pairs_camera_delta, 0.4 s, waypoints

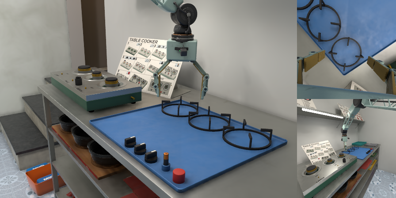R 135 -9 1211, -1 95 31, -98 -6 16, 171. Base. Camera 427, 0 -95 -30

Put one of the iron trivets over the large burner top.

position x=+0 y=+30 z=+9 rotation rx=+0.0 ry=+0.1 rz=+0.0 | base forward=+0 left=+0 turn_left=+0.0
